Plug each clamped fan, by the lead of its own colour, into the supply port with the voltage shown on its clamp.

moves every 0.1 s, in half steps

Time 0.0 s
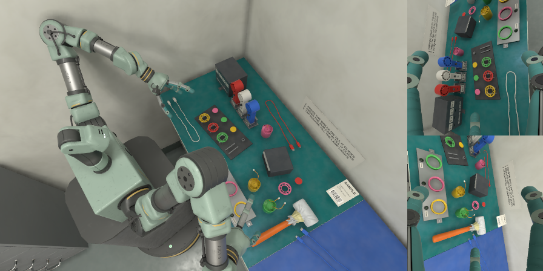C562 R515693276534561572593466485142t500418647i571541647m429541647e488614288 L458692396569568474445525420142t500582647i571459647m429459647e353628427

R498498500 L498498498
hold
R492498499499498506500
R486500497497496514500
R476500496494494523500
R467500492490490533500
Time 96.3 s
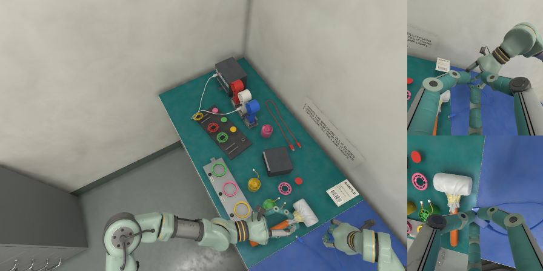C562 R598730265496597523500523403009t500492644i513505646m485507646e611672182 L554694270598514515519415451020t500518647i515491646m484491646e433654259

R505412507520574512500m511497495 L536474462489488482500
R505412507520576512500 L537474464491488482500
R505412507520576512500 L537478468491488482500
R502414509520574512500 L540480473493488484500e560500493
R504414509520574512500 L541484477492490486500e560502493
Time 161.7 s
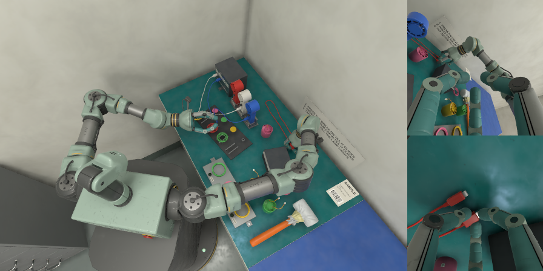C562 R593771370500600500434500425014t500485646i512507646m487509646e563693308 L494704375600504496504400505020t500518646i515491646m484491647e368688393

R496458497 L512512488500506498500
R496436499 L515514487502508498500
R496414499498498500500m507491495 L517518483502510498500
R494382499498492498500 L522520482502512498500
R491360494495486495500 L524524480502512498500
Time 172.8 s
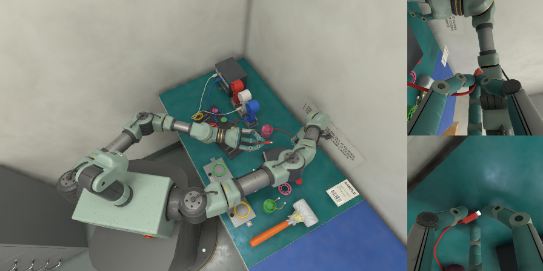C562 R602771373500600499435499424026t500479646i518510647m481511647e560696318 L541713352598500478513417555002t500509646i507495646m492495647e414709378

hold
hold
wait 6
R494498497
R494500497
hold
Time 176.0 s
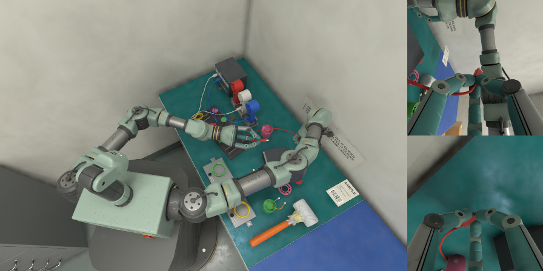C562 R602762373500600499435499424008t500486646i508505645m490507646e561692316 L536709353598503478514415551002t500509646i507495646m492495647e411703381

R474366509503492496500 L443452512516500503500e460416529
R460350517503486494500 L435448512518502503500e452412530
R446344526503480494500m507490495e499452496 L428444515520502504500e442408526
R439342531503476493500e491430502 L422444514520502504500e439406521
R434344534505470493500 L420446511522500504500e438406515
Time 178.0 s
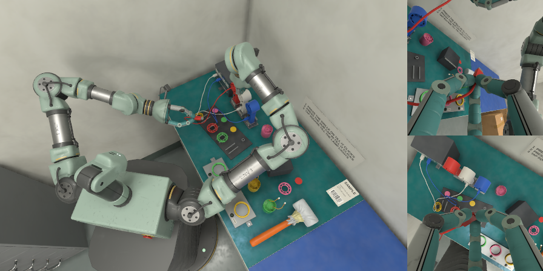C562 R523676398515593534551522417008t500486646i508505645m489507646e548647320 L471684369596526486526404494002t500509646i507495646m492495647e349648381

R365496599511446486500 L417500541521502506500
R366498603511446486500 L417500539521500506500
R366498603511446486500 L424500534519500506500
R369498601511446486500 L431500532518500503500
R378498595510450488500 L442500528516500503500
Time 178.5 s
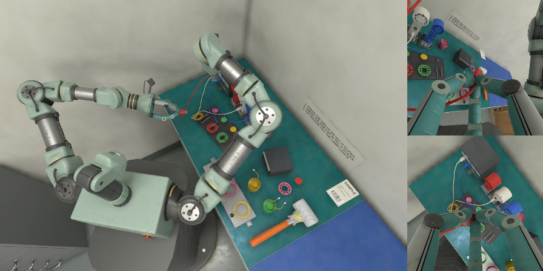C562 R496676420509589545580520444008t500486646i508505645m489507646e534644339 L455685377594531490529406481002t500509646i507495646m492495647e332653377

R390498585510454488500 L451500523514500503500
R412498567508464489500 L460498517510500502500
R434496549507472493500 L469498512508500501500
R462496527505484497500
hold
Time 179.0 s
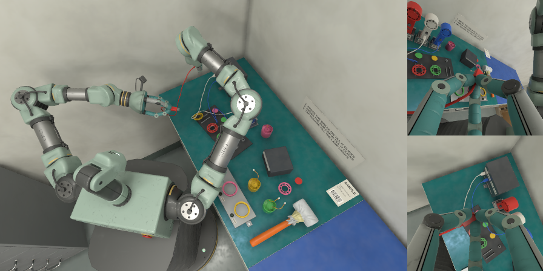C562 R480675432504586551592517464008t500486646i508505645m489507646e521645350 L447685381594533492530408475002t500509646i507495646m492495647e323657375

R496498501
Ri500499500
hold
hold
hold
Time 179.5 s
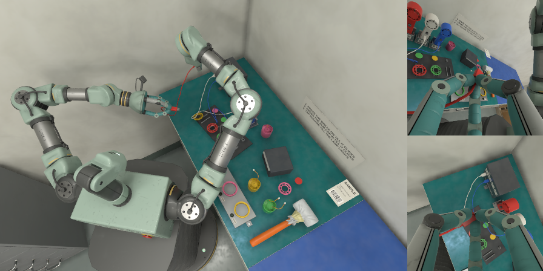C562 R480676433504586551592517464008t500486646i508505645m489507646e520645350 L448685381594533492530408475002t500509646i507495646m492495647e323657375

hold
R505498497 L503498496
R505500497
R505500497
hold
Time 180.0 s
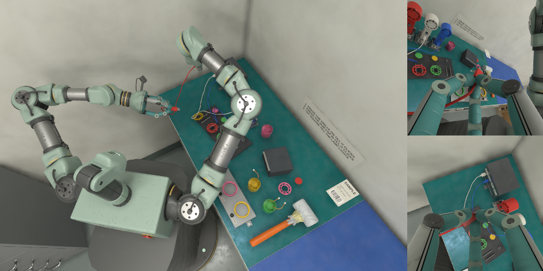C562 R480676433504586551592517464008t500486646i508505645m489507646e521645350 L448685381594533492530408475002t500509646i507495646m492495647e323657375

hold
hold
hold
B500501495
B501503482
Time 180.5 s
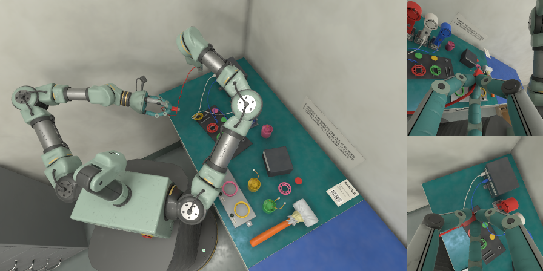C562 R481676432504586551591517463008t500486646i508505645m489507646e521645350 L449685380594533491530408475002t500509646i507495646m492495647e324657375

B503507464
B504510448
R500498498500498500500 L500498498 B505512437
B506513430
B506514429
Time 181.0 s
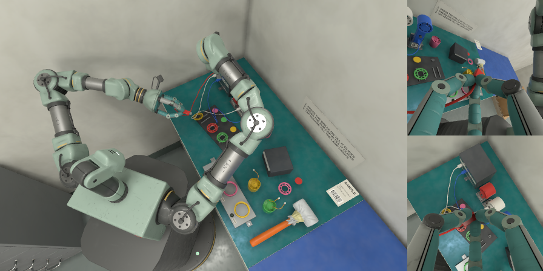C562 R502676422513586549584517448008t500486646i508505645m489507646e527645333 L461685377591533475525408470002t500509646i507495646m492495647e338657394

B505513434
B504510444
B504507459
B502504476
R500498498
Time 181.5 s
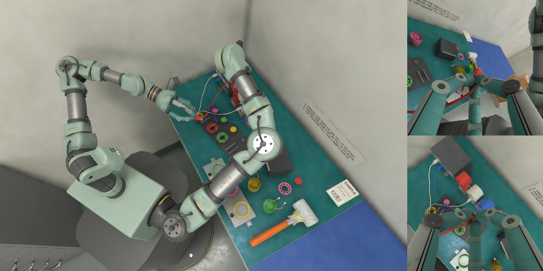C562 R522676408521586546574517434008t500486646i508505645m489507646e530645316 L473685371585533459519408466002t500509646i507495646m492495647e354657410

hold
hold
hold
hold
hold
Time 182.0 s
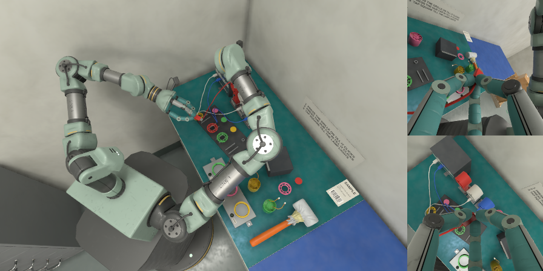C562 R522676408521586546574517435008t500486646i508505645m489507646e530645316 L473685371585533459519408466002t500509646i507495646m492495647e354657410

L498510520502492498500
L496524544502482498500
L492540576505470497500
L492552596505460495500
L491564614505454495500
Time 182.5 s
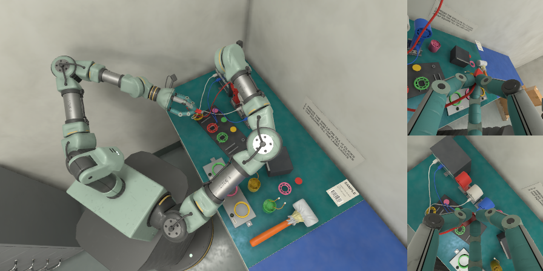C562 R522676408521586546574517435008t500486646i508505645m489507646e530645316 L472690382590532472522408467002t500509646i507495646m492495647e351654408

L491570624507448493500
L491572633507446493500t500493497i491506495m511507494
L493572635509446494500t500492496i490506494m512508493
L492572637509446496500m513508492e540514514
L492574637507444495500i489507493e538546526
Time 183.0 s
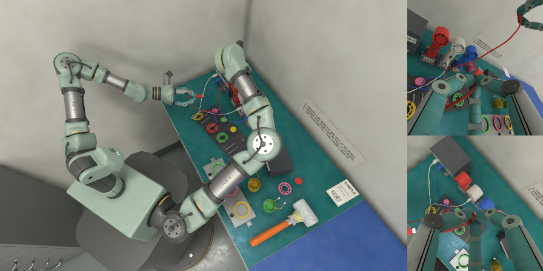C562 R522676408521586546574517435008t500486646i508505645m489507646e530645316 L471707412596528511530408473001t500509646i507495646m493495647e356649407

L490574637507444495500e531568532
L491576635507444493500e530584536
L493576633507446493500e534596535
L499580626507450493500e536608533
L512588610507458495500e545616529
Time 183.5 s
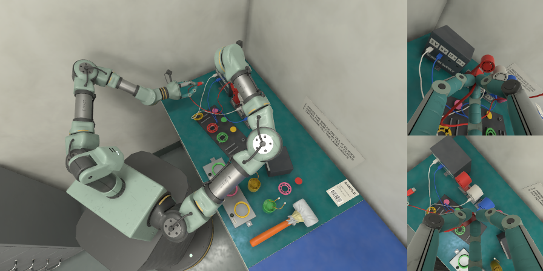C562 R521676408521586546574517435008t500486646i508505645m489507646e530645316 L470721439587523544534408480001t500509646i507496646m493495647e361666414

L526598590505468497500e559616523
L537602564502480498500
L543600543
L540584526e546598503
L532564514t500493496i491505494m511507493e533580500
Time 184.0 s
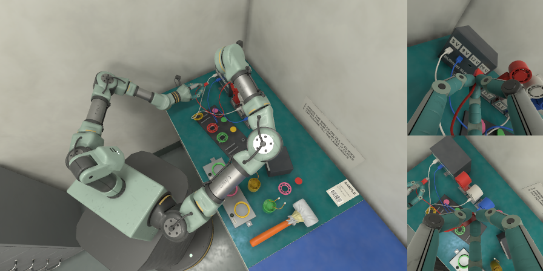C562 R522676408521586546574517435008t500486646i508505645m489507646e530645316 L477743454580521556536408483001t500509646i507496646m493495647e372687417

L519538508t500494497i493504495m509506494
hold
Li493505496
hold
hold
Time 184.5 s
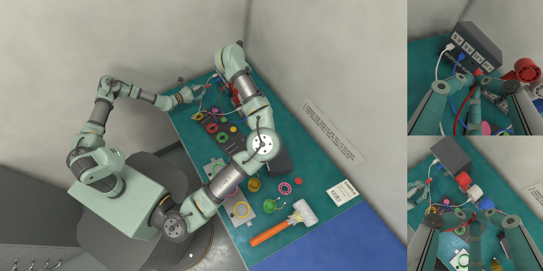C562 R522676408521586546574517435008t500486646i508505645m489507646e530645316 L479746455580521556536408483002t500509646i507495646m492495647e374693417

hold
hold
L515514509500498500500
L530530522
L549548534
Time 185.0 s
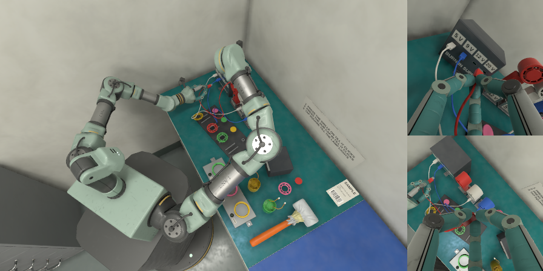C562 R521676408521586546574517435008t500486646i508505645m489507646e530645316 L482750457580521557536408483002t500509646i507495646m492495647e376695417

L556554539500498498500
L553550534
L543538529t500493497i492505495m511507494
L535522521500498500500t500492496i491506494m512507493e552530483
L528510513t500494497i493505496m509506495
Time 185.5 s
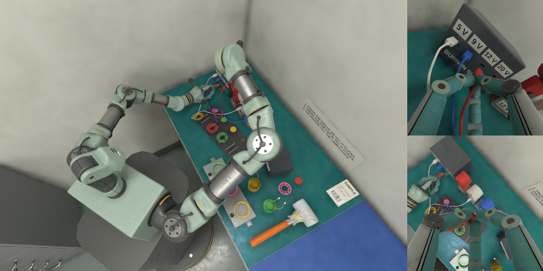C562 R522676408521586546574517435008t500486646i508505645m489507646e530645316 L491759464579520558535408484002t500509646i507495646m492495647e387706414

L519502508
L510500502
hold
hold
hold
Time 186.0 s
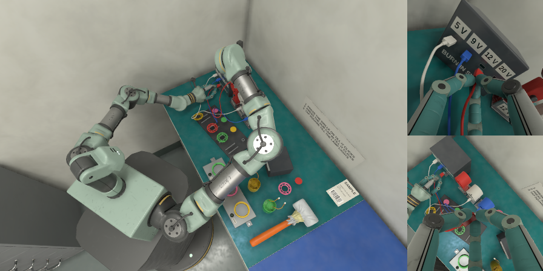C562 R522676408521586546574517435008t500486646i508505645m489507646e530645316 L493759465579520558535408484002t500509646i507496646m492495647e391707413

hold
hold
hold
L498494500
hold
hold
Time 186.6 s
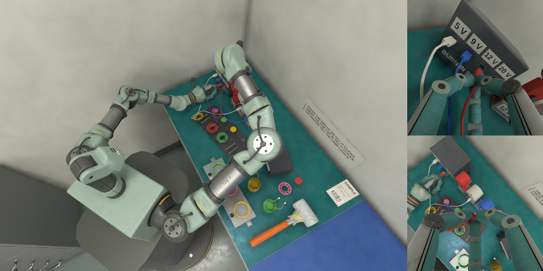C562 R522676408521586546574517435008t500486646i508505645m489507646e530645316 L493759465579520558535408484002t500509646i507496646m492495647e391707413

hold
hold
L502496498498500498500
L506498499497500495500
L508498500
L510498500
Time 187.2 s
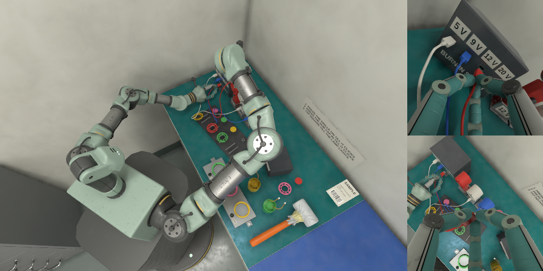C562 R522676408521586546574517435008t500486646i508505645m489507646e530645316 L494759465579520557534407485002t500509646i507496646m492495647e391708412

L508496501
L508496501
L508496501
L510496500
L510496502
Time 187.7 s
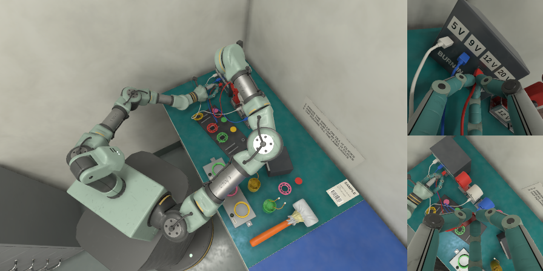C562 R522676408521586546574517435008t500486646i508505645m489507646e530645316 L497759466579520557534407485002t500509646i507496646m492495647e393709412

L508494501
L508494501
L510492502i492505495m510506494
L512492502t500493496i491506494m511507493
L514490501t500492496i490506494m512508493
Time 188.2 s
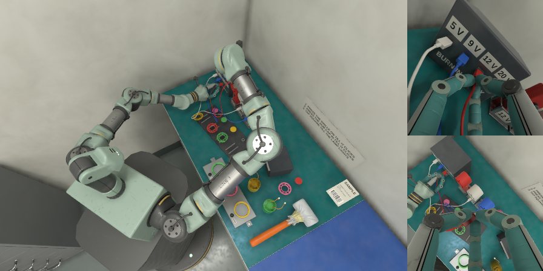C562 R521676408521586546574517435008t500486646i508505645m489507646e530645316 L497759466579520558534407486002t500509646i507495646m492495647e395709411

L516488501
L518486501t500492496m513508493
L520486502
L522484502500500498500
L524484503
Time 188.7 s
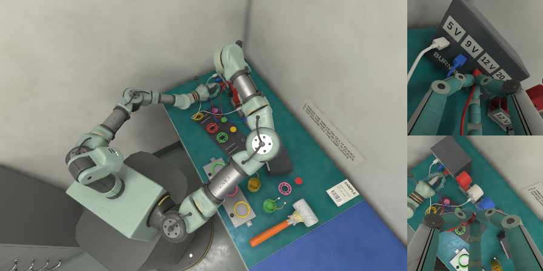C562 R521676408521586546574517435008t500486646i508505645m489507646e530645316 L499758467579520558534407486002t500508646i507495646m493494647e396709411

L524486503
L524484501
L526482501
L501498496500500500500
L501496496
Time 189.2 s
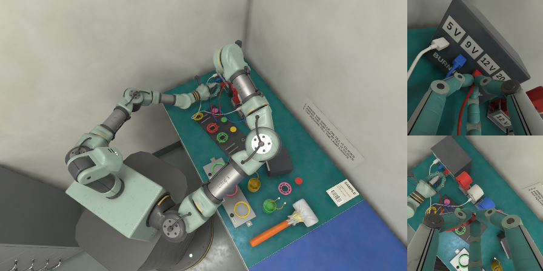C562 R521676408521586546574517435008t500486646i508505645m489507646e530645317 L499758467579521558534407487002t500507645i508494647m494493647e397709410

hold
L503494496
L505492497502502498500
hold
hold
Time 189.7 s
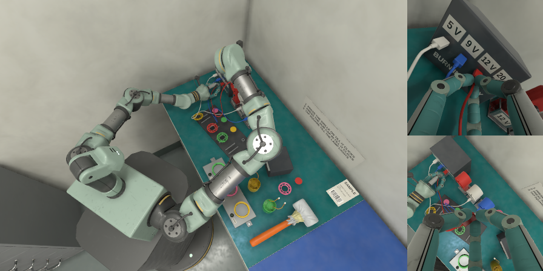C562 R522676408521586546574517435008t500486646i508505645m489507646e530645316 L499759467579521557534407486001t500507645i508494647m494493647e396709411

L499492496
L495494495
hold
hold
hold
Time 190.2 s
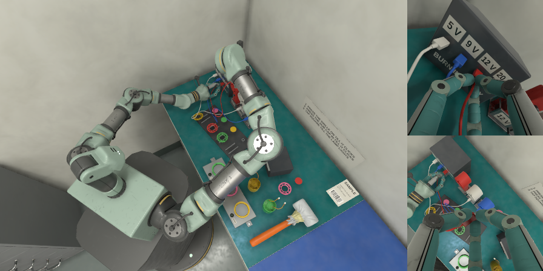C562 R522676408521586546574517434008t500486646i508505645m489507646e530645316 L499759467579520557534407486001t500508646i508495647m494494647e396709411

hold
L495494495
hold
L493494493
L493496495500500498500
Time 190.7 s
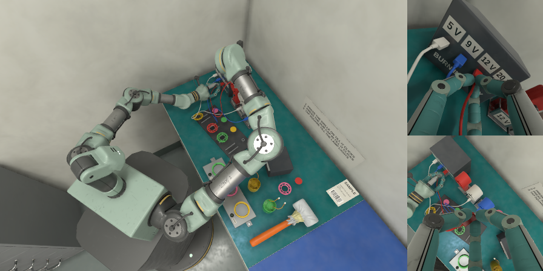C562 R522676408521586546574517435008t500486646i508505645m489507646e530645316 L499759467579520557534407486001t500508646i508495647m494494647e395709411

hold
L495496495
hold
hold
L496496497
hold
hold
hold
L496496497
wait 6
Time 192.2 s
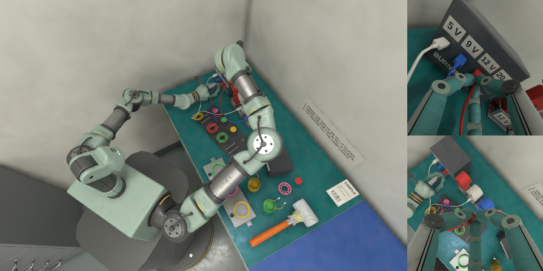C562 R522676408521586546574517435008t500486646i508505645m489507646e530645316 L499759467580520557533407486001t500508646i508495647m494495647e395710411

hold
Lt500492496i488507493m511509492
Lt500495497i492504495m507506494
Lt500503499i500500498m498501497
Lt500509500i507496499m492497499
Lt500509501i508495500m491496500
Lt500507501i508495501m492496501
Li504498501m496498501
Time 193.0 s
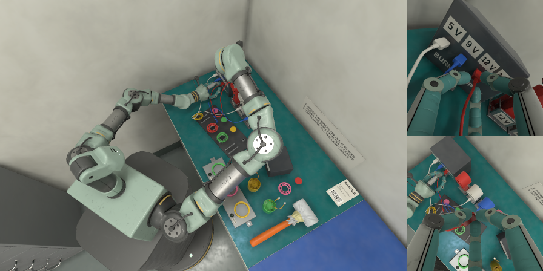C562 R522676408521586546574517435008t500486646i508505645m489507646e530645316 L499759467580520557533407486018t500518647i514492646m486491646e395710411

hold
hold
Lt500499500
hold
L497496495
L495496495
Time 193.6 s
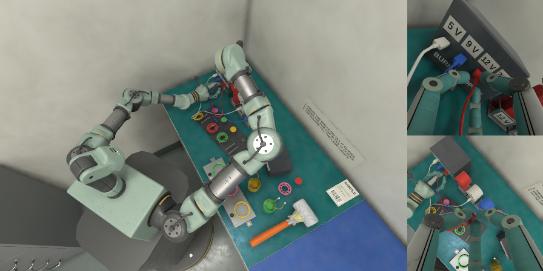C562 R522676408521586546574517435008t500486646i508505645m489507646e530645316 L499759467580520557533407486020t500518647i516491646m484491647e395710411

hold
L493494495
L489482494
L483468491
L476454487498500500500
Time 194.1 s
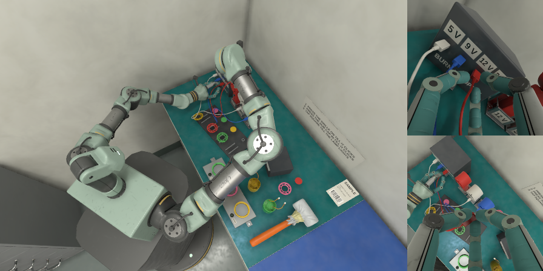C562 R522676408521586546574517435008t500486646i508505645m489507646e530645316 L497756466580520557533407486020t500518647i516491646m484491647e393708412

L468450484494502499500
L450446476483506495500
L431442469473508491500
L411430455464512485500e384442519
L403418443461514482500e369440512
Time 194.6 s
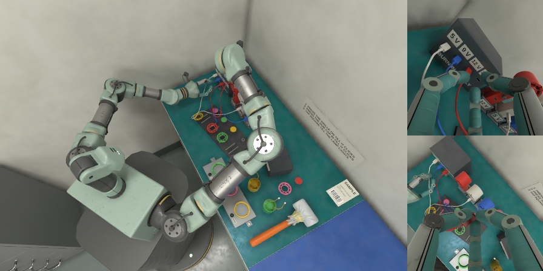C562 R522676408521586546574517435008t500486646i508505645m489507646e530645316 L485745460583524550528404499020t500518647i516491646m484491647e378697416

L422400430474514485500e389434505
Re497510507 L452386420492514490500e423428500
L484372412509512494500e458420496
L503364409520512494500e485410493
L510364406523510494500e494410491
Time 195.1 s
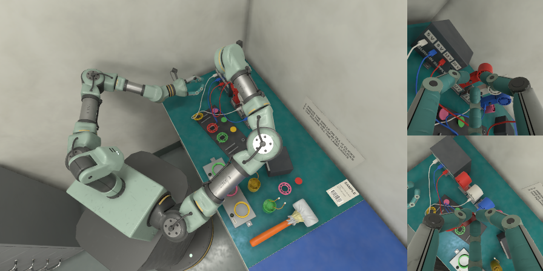C562 R522676408521586546574517435008t500486646i508505645m489507646e530645316 L477721444589518543521402499020t500518647i516491646m484491647e362681416

L512364403525510495500e505408487
L514372395525510495500
L515382387525510495500
L517390379525510495500
L518394373525508495500
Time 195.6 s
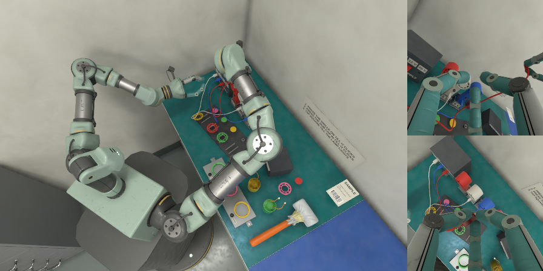C562 R522676408521586546574517435008t500486646i508505645m489507646e530645316 L480698424592509539517403482020t500518647i516491646m484491647e363663413

L521398370523508496500e550414471
L523400370523508496500e557410466
L532410386521508496500e566416462
L546424407519506495500
L566452451513504496500
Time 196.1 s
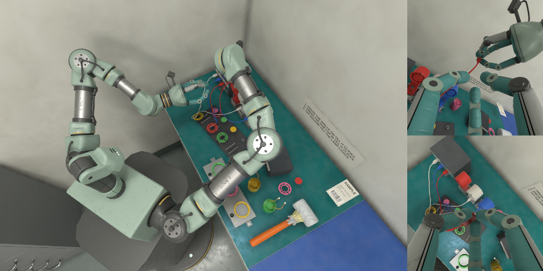C562 R522676408521586546574517435008t500486646i508505645m489507646e530645316 L487678398594500535513407465020t500518647i516491646m484491647e375645406

L585478492
L584496520
L570504526e555520500
L544502516
L521500506
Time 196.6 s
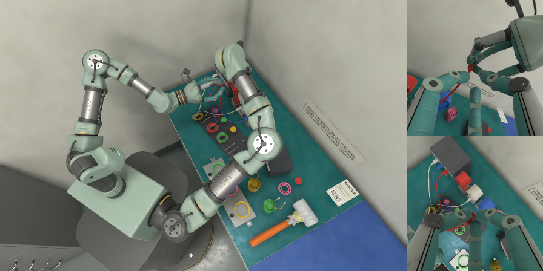C562 R522676408521586546574517435008t500486646i508505645m489507646e530645316 L502677401594499534512408463020t500518647i516491646m484491647e388646404

hold
hold
hold
hold
hold
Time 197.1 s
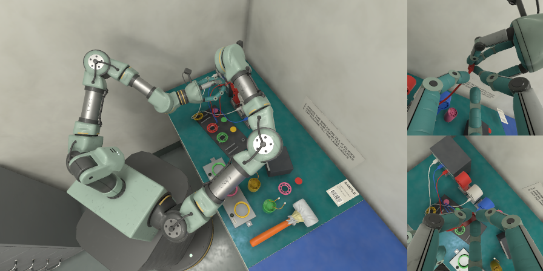C562 R522676408521586546574517435008t500486646i508505645m489507646e530645316 L502677401594499534512408463020t500518647i516491646m484491647e389646404

hold
L496498499
hold
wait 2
L517504507499500504500
L538508515497498506500
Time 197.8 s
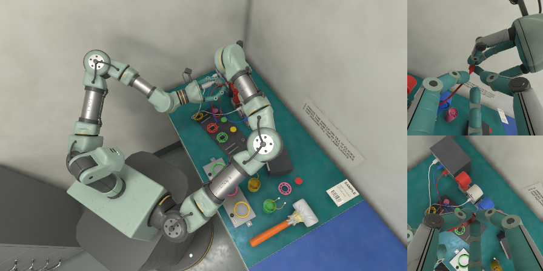C562 R522676408521586546574517435008t500486646i508505645m489507646e530645316 L503678402594500534513408463020t500518647i516491646m484491647e389646404

L549510520497498507500
L545508519497498506500
L536504515
L528502511500498502500
L517500507
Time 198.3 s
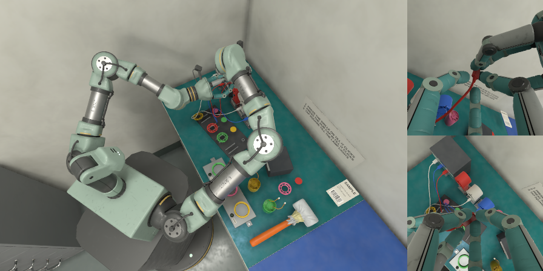C562 R522676408521586546574517435008t500486646i508505645m489507646e530645316 L512680406593503535516408465020t500518647i516491646m484491647e395648403

hold
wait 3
L500498498
L502496500t500497500i497501500m503502500
Lt500497499i496502499m504503498
L500496500t500498500i498501500m503502500
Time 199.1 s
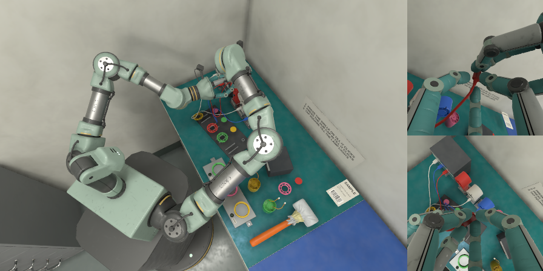C562 R522676408521586546574517435008t500486646i508505645m489507646e530645316 L514680407593503536517408465016t500516646i514492646m486492647e397648403

Lt500497499i497502498m504502498
L498498498t500498501i498501501m502501501
Lt500496501i497502501m504502501
Lt500496501
Lt500495500i496503500m505503500
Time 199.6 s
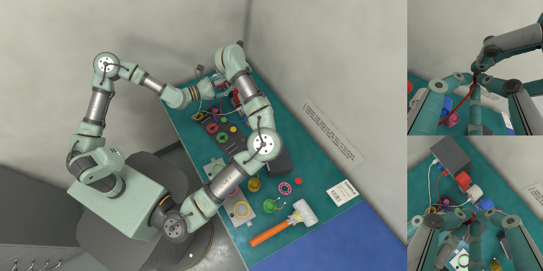C562 R522676408521586546574517435008t500486646i508505645m489507646e530645316 L514680407593503536517408465007t500511647i511494647m490494647e397648403

Lt500494499i495503499m506503499
Lt500499499i495503499m501501499
Lt500497499i497501499m504502498
Lt500494497i493504496m508505495
Lt500492496i491505494m511506494
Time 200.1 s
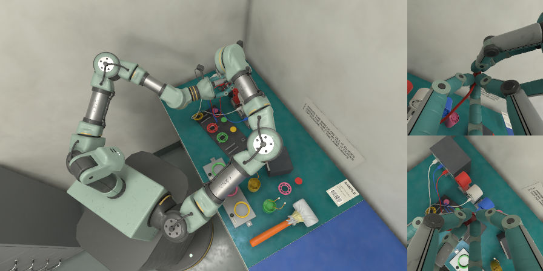C562 R522676408521586546574517435008t500486646i508505645m489507646e530645316 L514680407593503536517408465002t500508647i508496647m491495647e397648403

Li491505495
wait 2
Rt500504498m504495497
Rt500501500m501500500
Rt500499500i501501500m499501500
Rt500497500i503502500m497501500
Rt500496499i504503500m496501499
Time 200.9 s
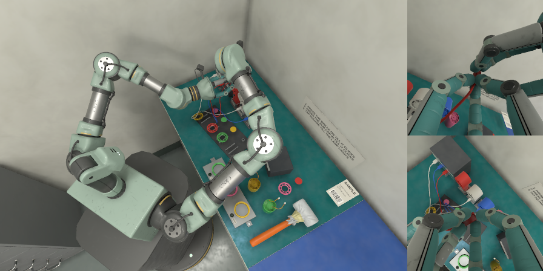C562 R522676408521586546574517435011t500484647i509505645m488508647e530645316 L514680407593503536517408465002t500508646i508496647m492495647e397648403

Rt500492500i509505501m492504500
Rt500494500i509505501
Rm495503500
Rm498501500
hold
